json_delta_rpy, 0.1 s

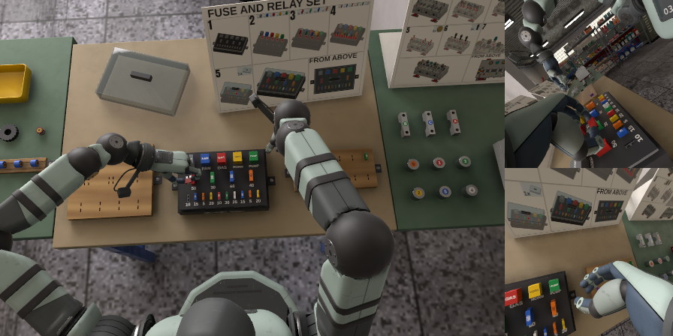R 491 -128 1019, -21 49 -84, 46 -71 -53, 16, tips 12 25 104, 20 53 105, 5 53 105, -9 34 56. L 435 78 966, -22 -33 -92, -10 94 -31, 8, tips 15 -24 90, 15 -52 92, 5 -38 53, -8 -36 47. Base. Camera 159 -68 1897, 31 -1 -95, -4 -100 -1

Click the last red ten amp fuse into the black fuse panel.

{"right": {"position": {"x": 0.8, "y": -1.1, "z": -0.3}, "rotation": {"roll": 0.5, "pitch": 1.3, "yaw": -3.2}, "grip": 0.20}, "left": {"position": {"x": 1.5, "y": -0.8, "z": 0.3}, "rotation": {"roll": -0.6, "pitch": 1.5, "yaw": 3.4}, "grip": 0.00}}
